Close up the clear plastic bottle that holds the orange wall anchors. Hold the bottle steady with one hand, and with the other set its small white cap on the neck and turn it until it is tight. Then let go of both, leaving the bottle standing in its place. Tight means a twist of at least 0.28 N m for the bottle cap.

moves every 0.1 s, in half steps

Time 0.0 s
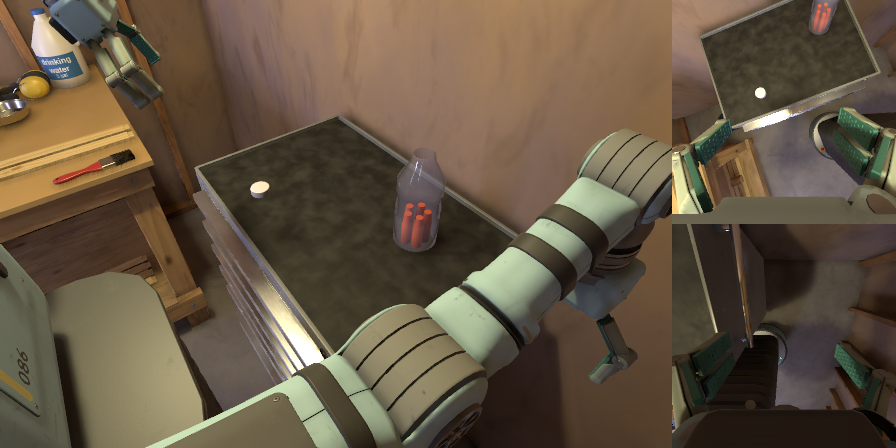C543 R558612316500600500556500417120e511573284 L427566402540590518525508403120e354548393

hold
L500500500497500501500
R499500502 L502504501496498499500
R497498508504498498500 L506510506486496500500e503504502
R496496517509494497500 L512520515472490498500e503502502
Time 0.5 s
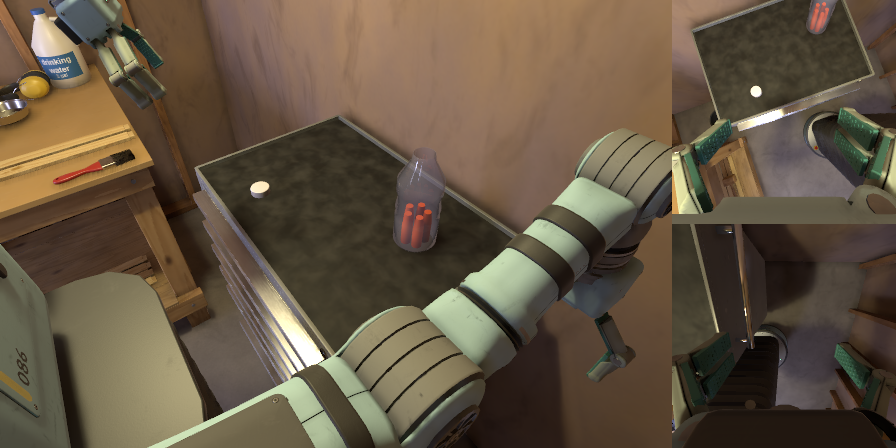C543 R558612317501600502557501418120e511574284 L428568403540591511527500404120e355548394

R494494527513490495500 L516530526460484495500e517526511
R491494538517486492500 L523536530455480491500
R487494547523484491500 L531542533456478487500e519536511
R486492549526484491500 L537544535458476484500e509524504
R485492550527482489500 L544544535460472480500e500516500
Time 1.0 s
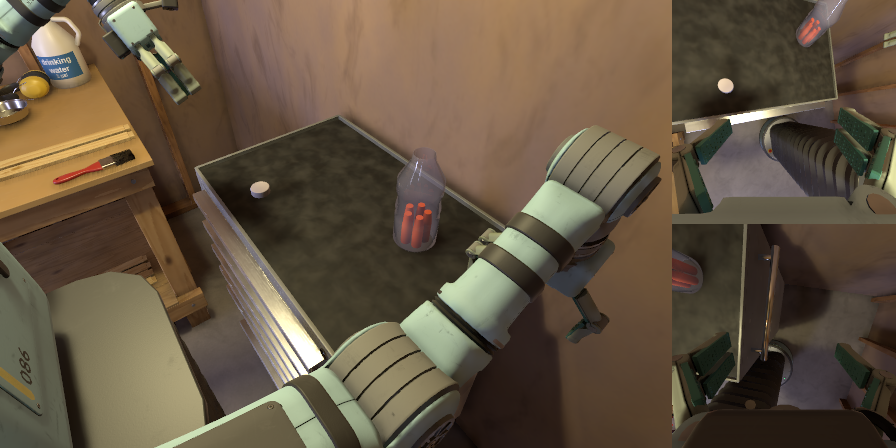C543 R555610328507597521568511428120e508581284 L436579412551584482541458419120e359556396

R484492549527482489500 L550544534465470476500e498512499
R483492546527482489500 L552544533467468473500e489500495
R486492546528482487500 L554544534471464471500e492494494
R485492548528482487500 L554540534474462470500e488476497
R484492549528482487500 L551536535477460470500e497480498
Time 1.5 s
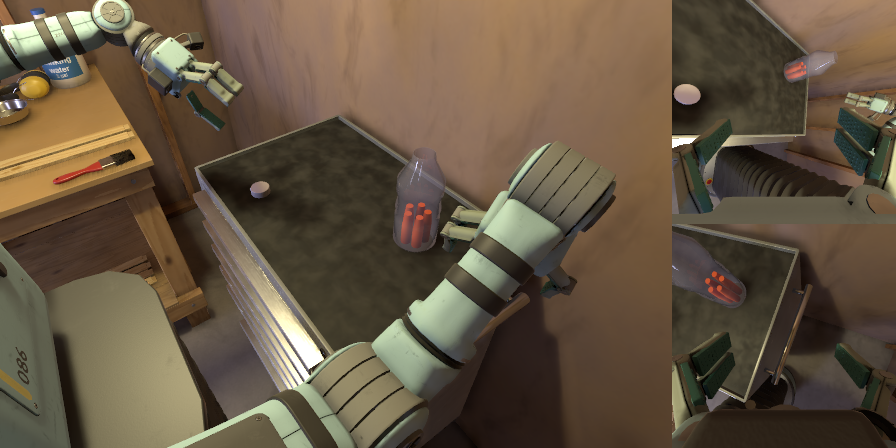C543 R551607341512588546581518444120e503588285 L449591419575562478546426450120e357557396

R483490546528482487500 L547534534479458471500e497502501
R483492546528482487500 L543534529477458470500e497508498
R483488546528484487500 L535526526477456473500e502492501
R481490545528484487500 L526530530475454476500e497504498
R480488544529484486500 L517530528474450478500e492524494
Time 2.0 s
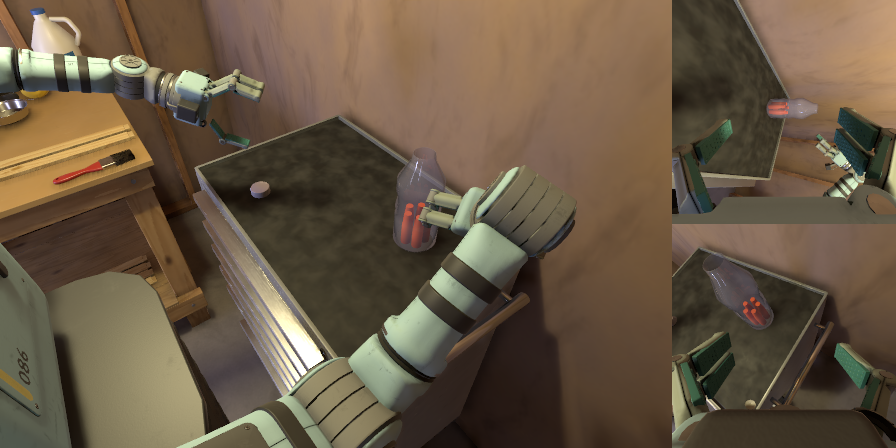C543 R546605354513572568591519462120e498595285 L458599427593538500537408487120e357557395

R480490544529484486500 L509532526473450479500e486548488
R479484546529484486500 L503526524474450482500e486552485
R477488545529484486500 L499530523472450484500
R479486541526486486500 L494530520472454488500
R484490535522488489500 L491524513473460489500
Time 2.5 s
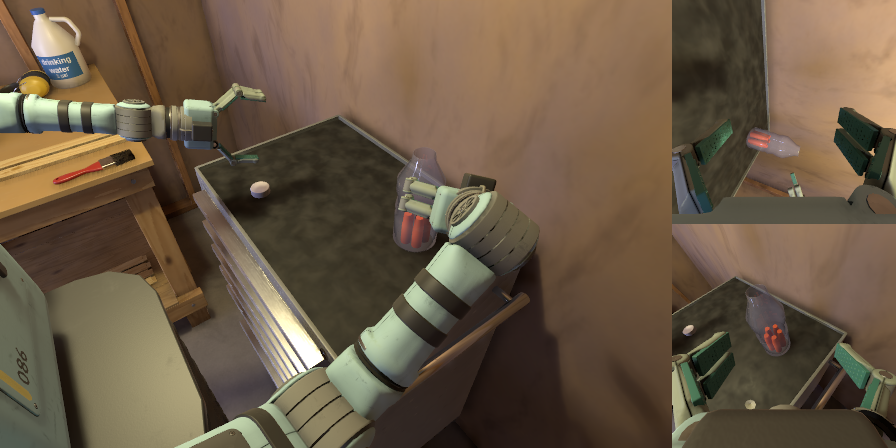C543 R540601366510552585597514480120e493600285 L458607433590528533520405525120e353571391

R484490535522490489500 L489522512475464490500e496538485
R481488535525490488500 L486524510474462492500
R478490540526488486500 L483532510468456493500
R479486541527490485500 L482532509465456495500
R479490539526494486500 L481536507462456496500
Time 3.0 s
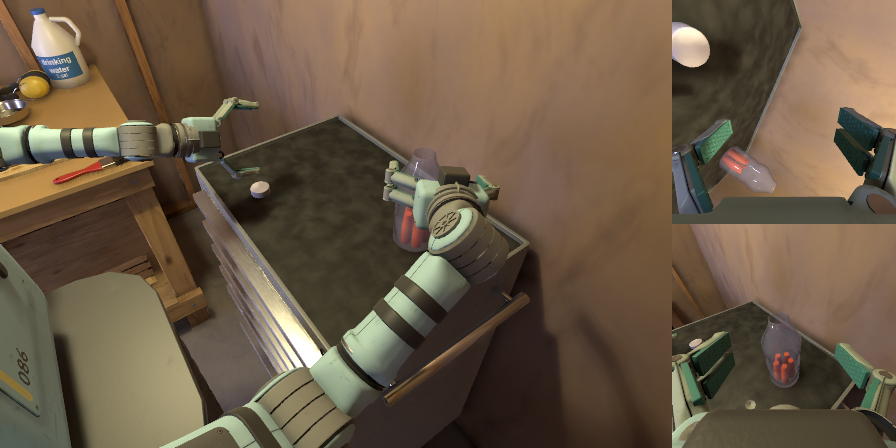C543 R535598376507530595600505491120e488602286 L453614436575535556498417555120e353584386

R483492529521496487500 L481536507462456496500
R488494521516496491500 L483536508461456497500
R492500512509498497500 L487534508462458499500
R497500505504500498500 L490534510460458499500
L494534515460458499500
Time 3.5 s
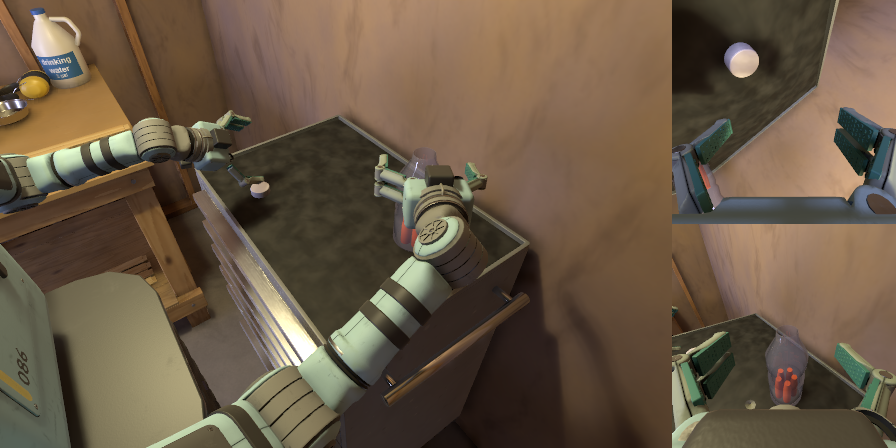C543 R532597381506521598600500493120e485604288 L450624439552556564468443576120e362599381

L498532518458458501500
L500528522459458504500
L502526526459458504460
L503522524458458505460
L503518521458460505460
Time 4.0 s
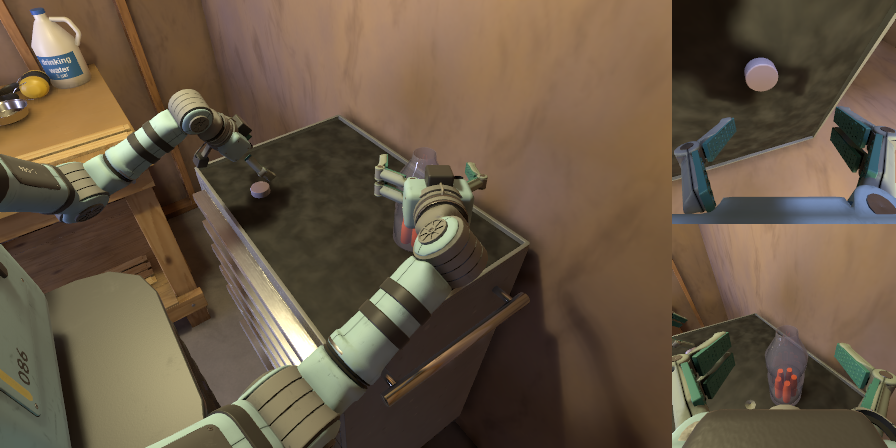C543 R532597381507521598600500493120e485604288 L450632445527581551440473575106e384606383

R500500500 L500516517458462508462
L499514512457462510500
L498508503456462511500
L494504494455464513500
L493500486457468514500
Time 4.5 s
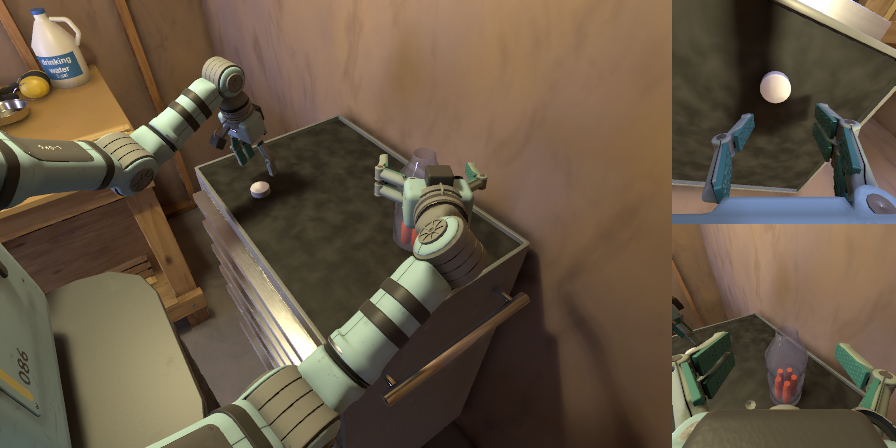C543 R532597381507521598600500493120e485604288 L450635446507598518418496558076e407597390

L492496480462474513500
L492494480473482511500
L495494487486490507500
L497496493493496503500
L498498499
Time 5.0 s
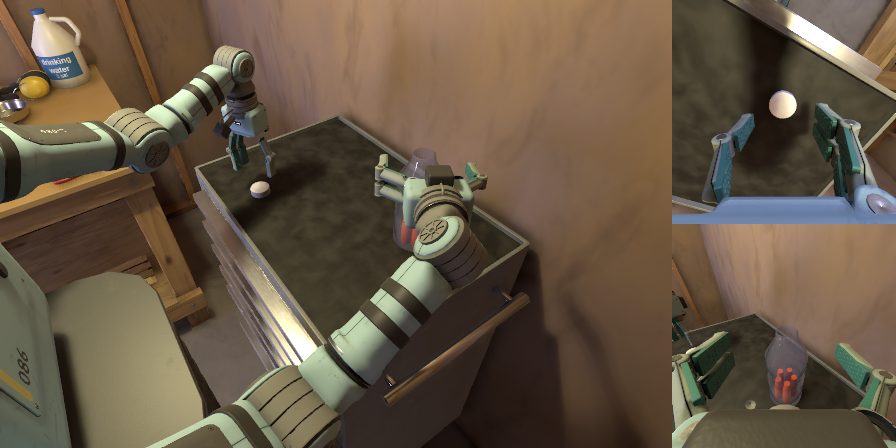C543 R532597381506521598600500493120e485604288 L448634442500600499412500548076e416588393

hold
hold
L500504500
L500510500500500500488
L499524497
L501538496
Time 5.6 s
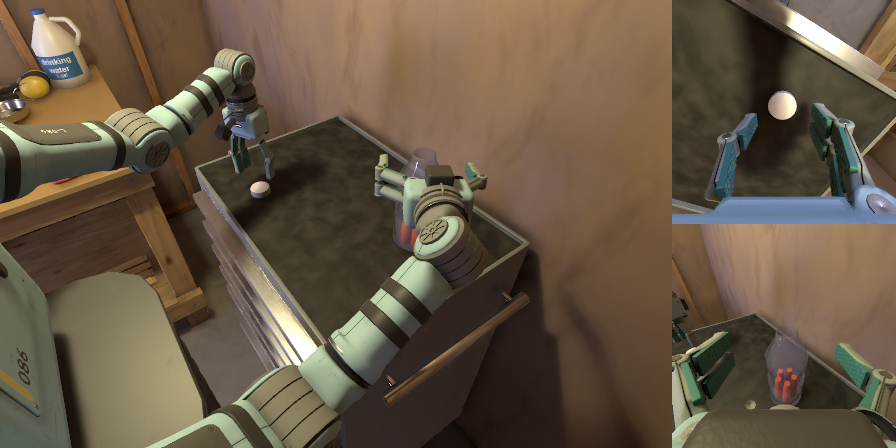C543 R532597381506521598600500494120e485604288 L448637442500600499412500548064e416588393

L501546496503500499500
L499544497
L499536497
L499528497
L500518500
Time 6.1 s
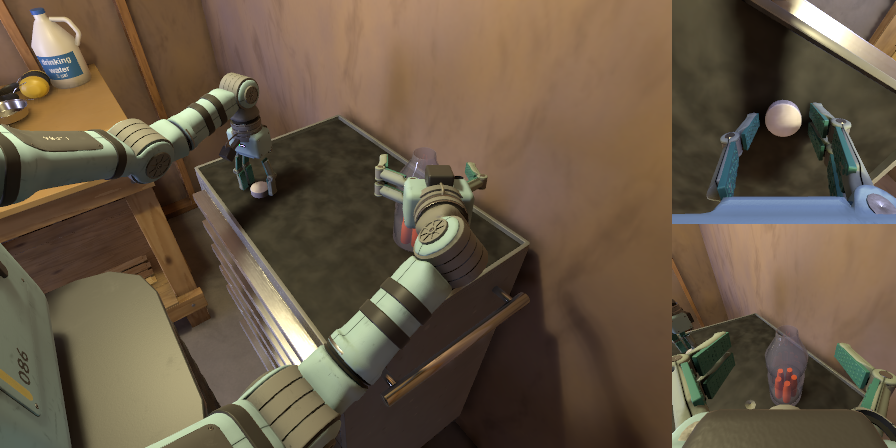C543 R532597381506521598600500494120e485604288 L448648441500600500412500548064e416591391

L500506500
hold
hold
hold
L500500500500500500460
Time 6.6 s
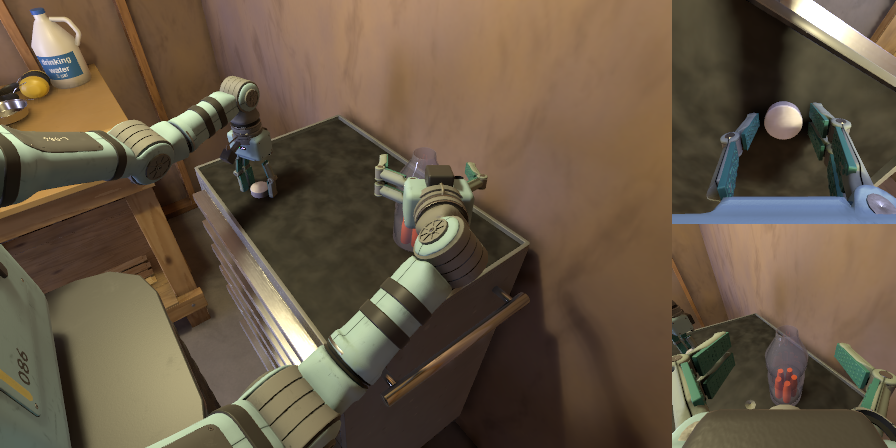C543 R532597381506521598600500494120e485604288 L448649441500600501412500548063e416592390

L500500500500500500460
L500500500500500500460
L498500499500500500460
L500500500500500500490
L500500500500500500490
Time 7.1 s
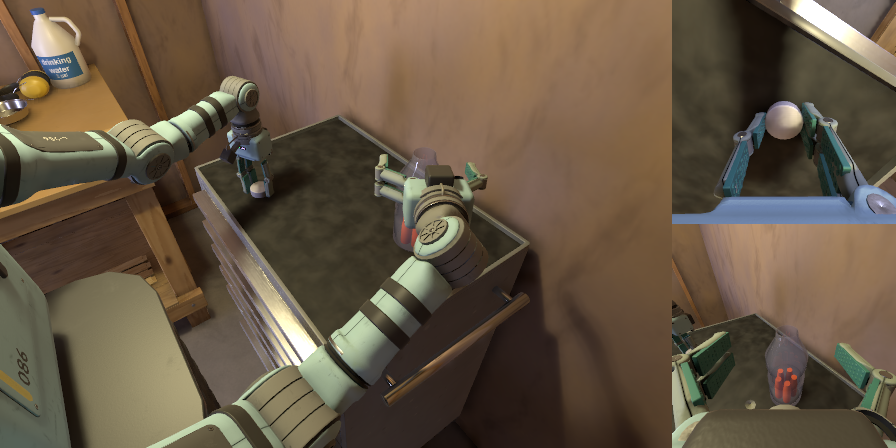C543 R532597381506521598600500494120e485604288 L449649442500600500412500548044e416591391

L500500500500500500490
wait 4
L500496500
L503488499500498500500
L511474495498494499500
L524460490497490498500
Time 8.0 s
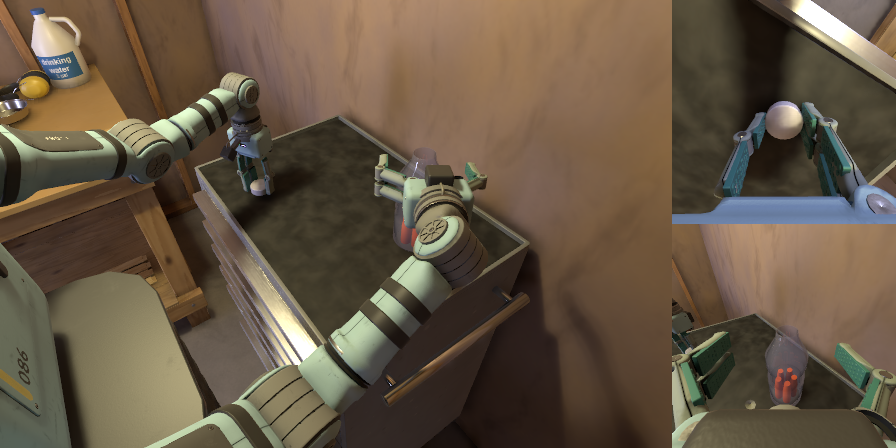C543 R532597381506521598600500494120e485604288 L449646441501600500411501546044e416591391

L545450480495482497500
L562446472493472496500
L574446466491468496500
L583444460489466495500
L582442457490464493500
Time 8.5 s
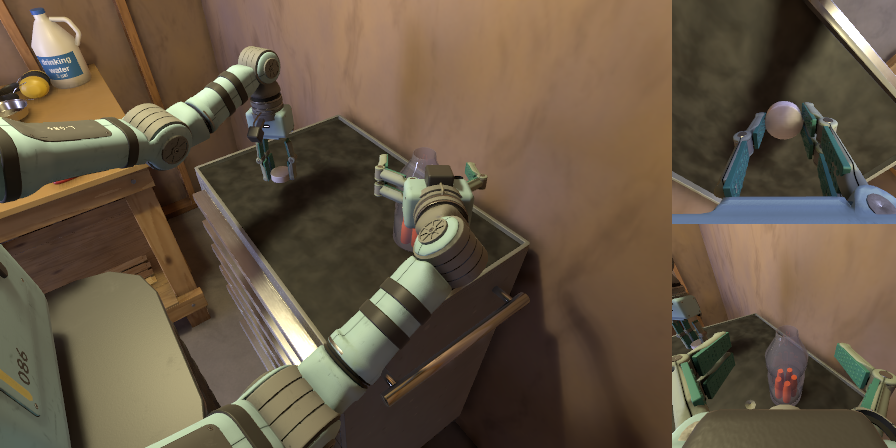C543 R532597381506521598600500493120e485604288 L466632434505600495403506522044e427583390

L581440456490466493500
L577436453492466494500
L573434453492468497500
L572432450492468497500
L568432447492470497500
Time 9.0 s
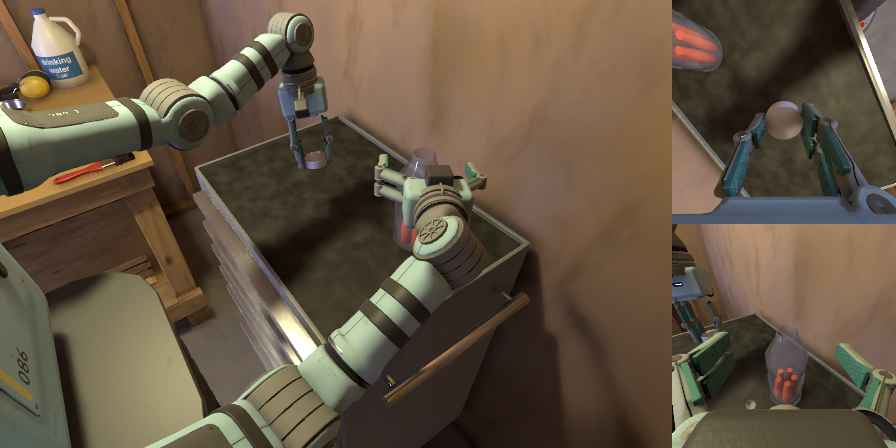C543 R532597381506521598600500493120e485604288 L487614422511599490401510490044e440572385

L563430446494470498500
L561428445494470498500
L557428444494472498500
L554424442497470498500
L550424440498470499500
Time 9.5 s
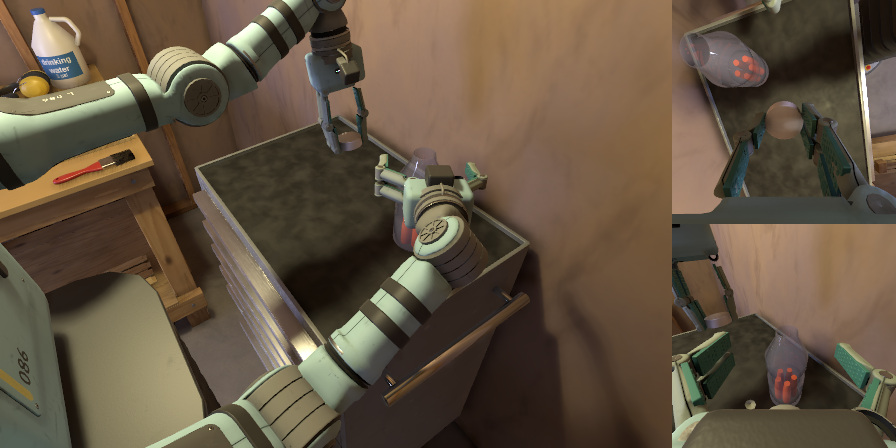C543 R532597381506521598600500493120e485604288 L503595407515598490408510462044e450558377

L546426439498472499500
L544424435498472499500
L540424433499472497500
L536424433501472496500
L533426433501472496500
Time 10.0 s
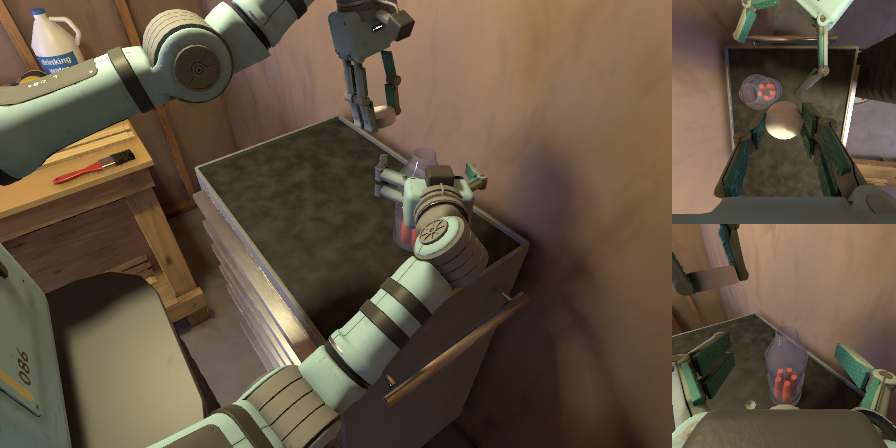C543 R532597381506521598600500493120e485604288 L515574389519598495422512439044e457545366

L527430436502474497500
L522438442502476497500
L513460463501484496500
L506478480
L502492494498498499500
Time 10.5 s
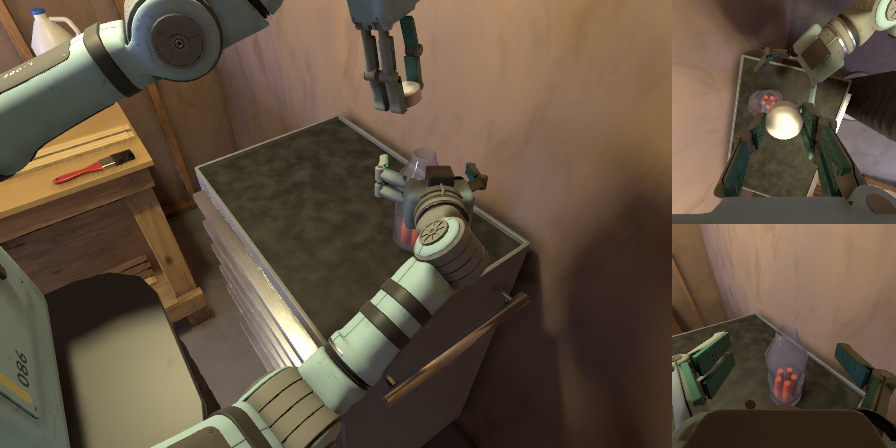C543 R532597380506521598600500494120e485604288 L520561376522597500434515426044e458535358

hold
hold
hold
hold
R500508500e500508500 L501508498e501512498
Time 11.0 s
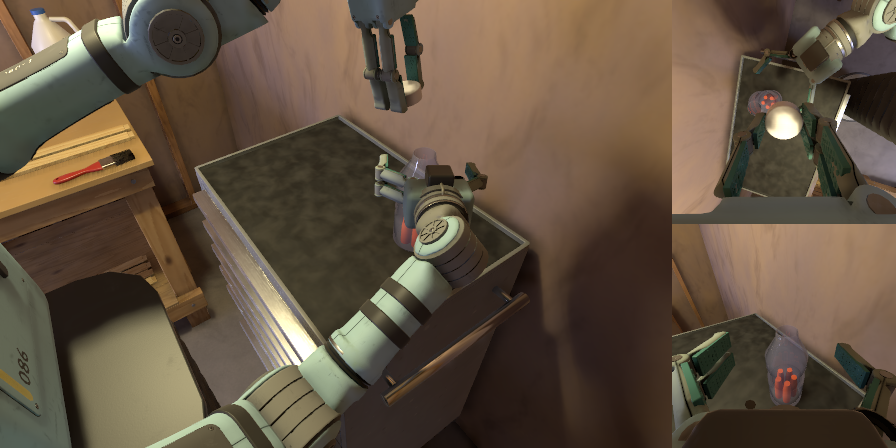C543 R532597381506521598600500494120e485604288 L520561377522597499435514426044e458534358

R500522500e500524500 L500522500e501528498
R500538500e501538498 L500540500e503546499
R500552500e499546497 L499552502e504564501
R500548500e499544497 L499548502e504558501
R500536500e500540500 L498538499e500538500
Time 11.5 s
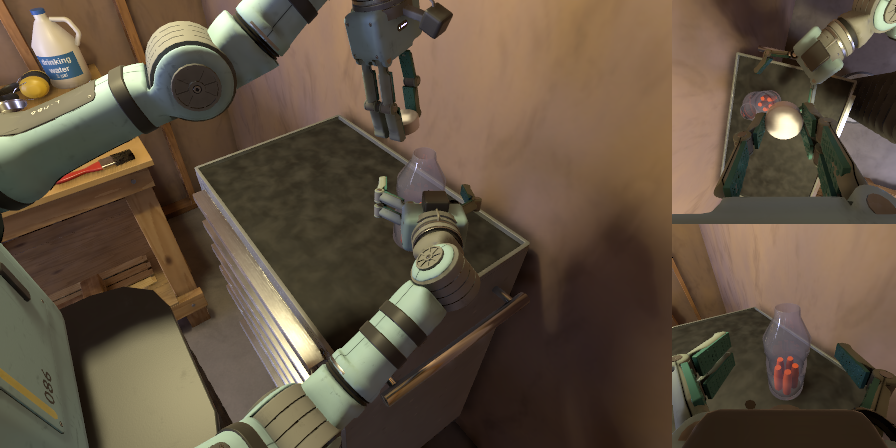C543 R532608381506521598600500494120e485613287 L520573377522597499435515426044e459546358

R500536500e502540501 L498538499e501538498
R498536499e502540501 L499534497e498538499
R498538499e500540500 L498536499e501538498
R500538500e500540500 L498538499e500538500
R500528500e503538502 L500528500e495520497
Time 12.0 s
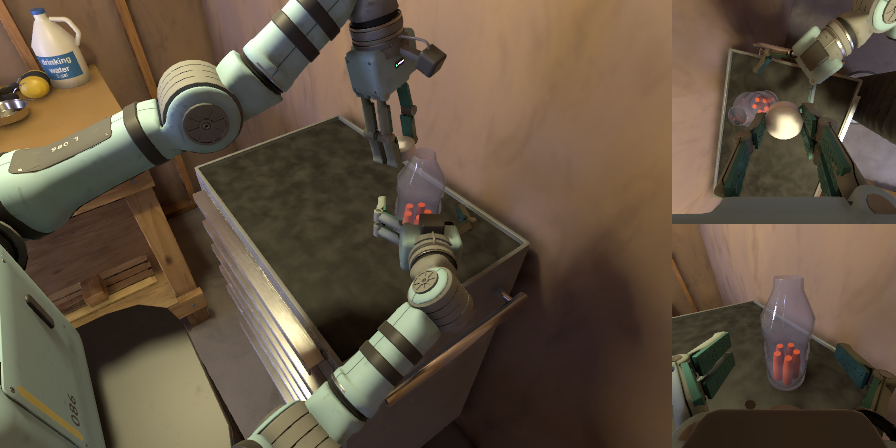C543 R532619381506521598600500494120e485623287 L520583377522597499435514426044e459557358

R500512500e503524502 Le495500497
hold
hold
hold
hold
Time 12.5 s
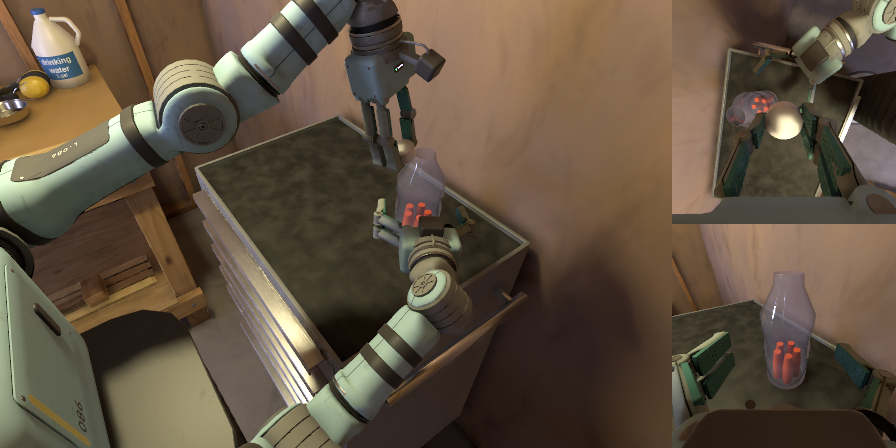C543 R532619381506521598600500494120e485626288 L520583377522597499435515426044e458557358

R501502506
R503502514
R503504531502500501500
R506506548
R508506556
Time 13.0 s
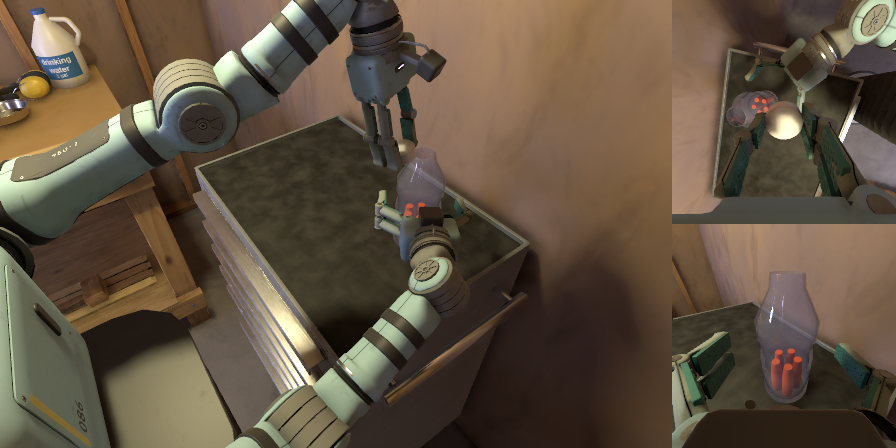C543 R533620389506520598600501494120e487622291 L520583377522597499435515426044e458556358

R507506561
R505506549
R504506534
R503504521
R503502509
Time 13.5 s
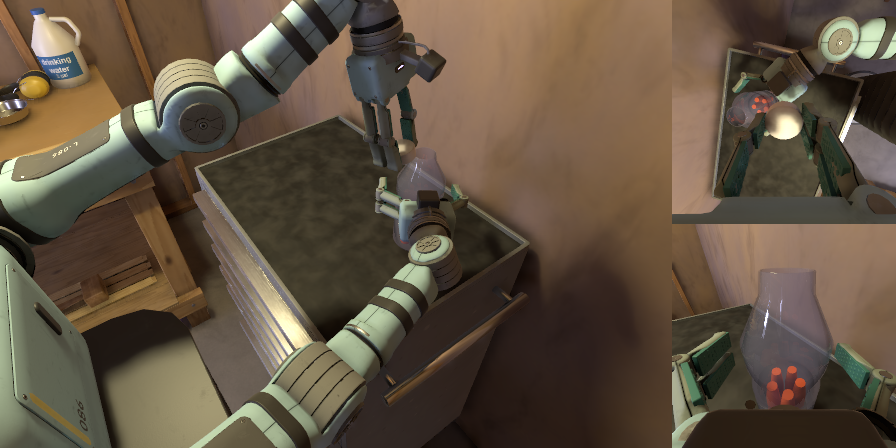C543 R534621399506520598600501494120e492609297 L520583377522597499435514426044e458556358

hold
R500502500
hold
R500500500500500500460
R500500500500500500460
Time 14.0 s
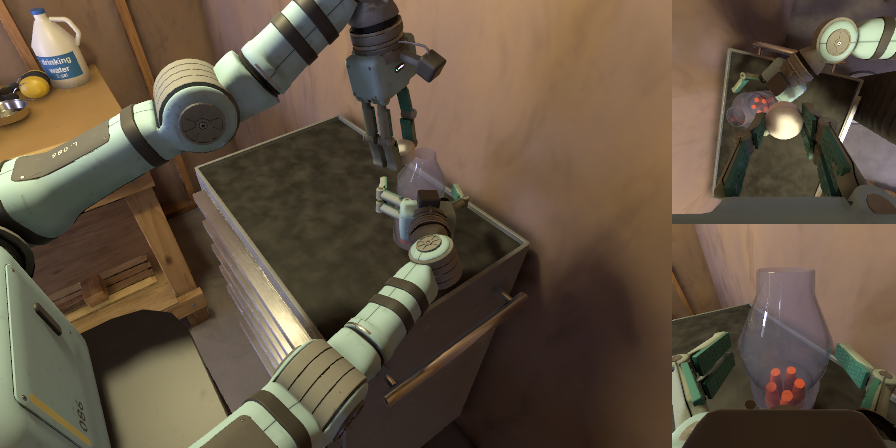C543 R534621400506520598600501494118e492608297 L520583377522597499435514426044e458556358

R500500500498500499460
R498500499500500500460
R498500499500500500475
hold
hold
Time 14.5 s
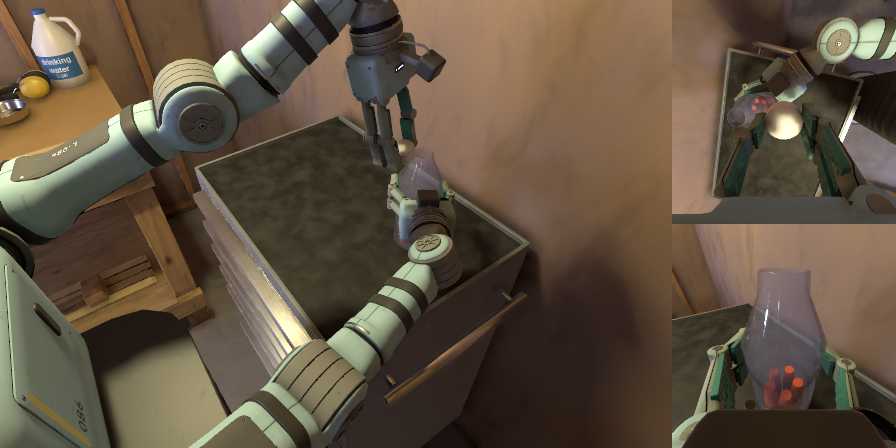C543 R534621399506520598600500494077e492608297 L520583377522597499435514426044e458556358

hold
hold
R500498500
R500494500501500498495
R501484496
R499476487502500497500
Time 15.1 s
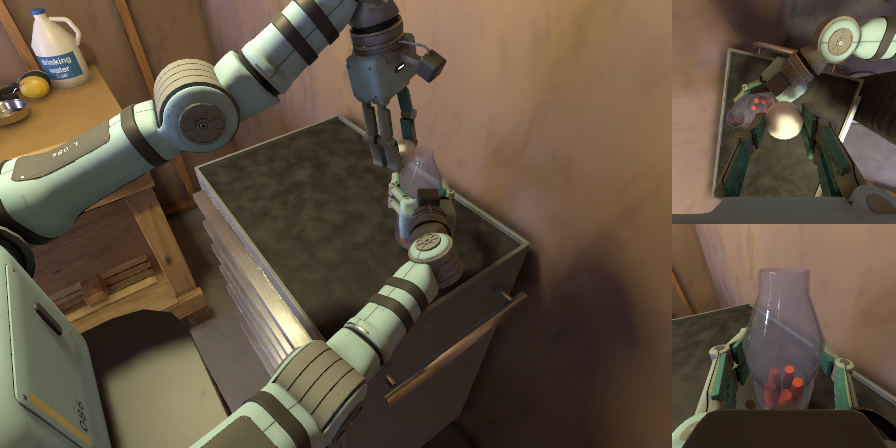C543 R534620399506520598600500494075e491609297 L520583377522597499435514426044e458556358

R498474474504498491500
R499476463505498486500
R498480453506498485500
R497484447507498483500
R498486446508498481500
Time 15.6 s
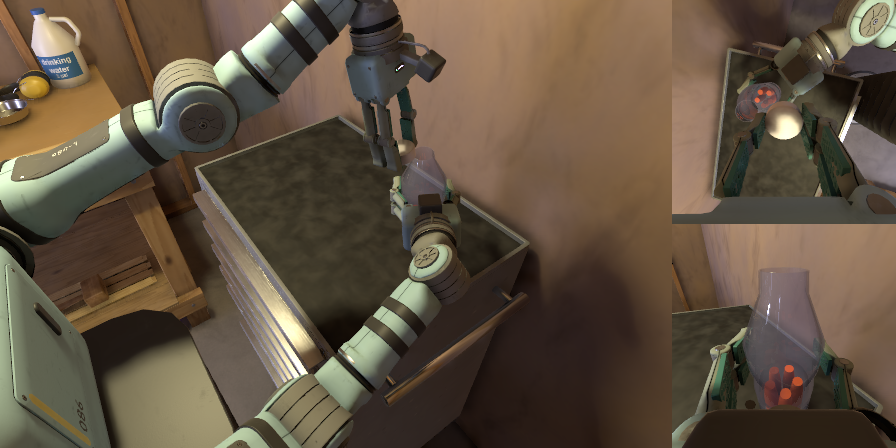C543 R534615389508516598599488494074e487620292 L520583377522598499435514426044e458556358

R497486447508498481500
R496488452507498483500
R496490459505496486500
R497494472504498491500
R499498487502498494500
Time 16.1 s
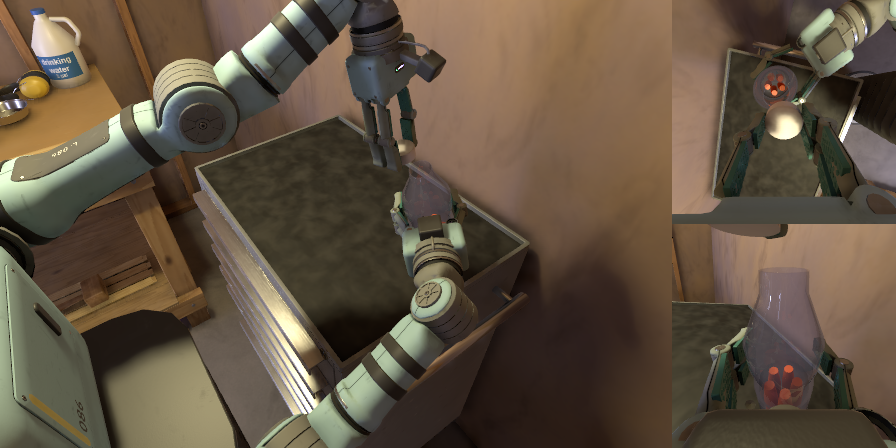C543 R534612377509511599597475494074e485628285 L520583377522597499435514426044e458556358

R501498496
R500498500
hold
hold
L501500498503500499500
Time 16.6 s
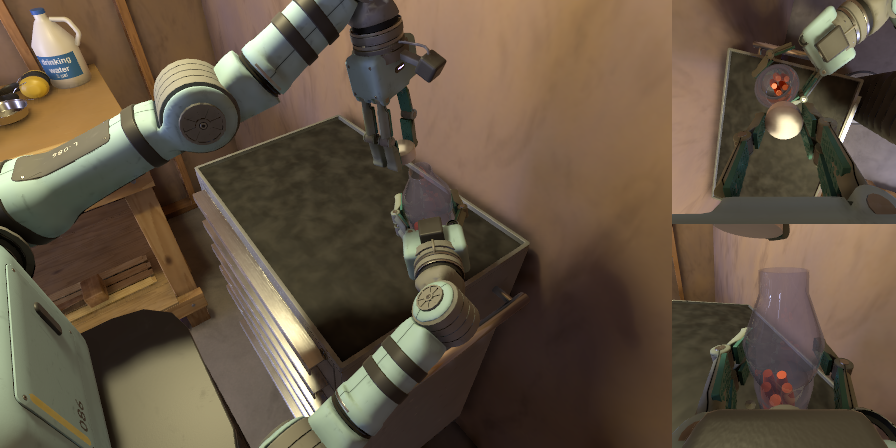C543 R534612376508510599596474495074e485628285 L520583377522597499435514426044e458556358

L506500494504500498500
L515502488507500497500
L522504486509500497500
L523506484509500497500
L522506486508500496500
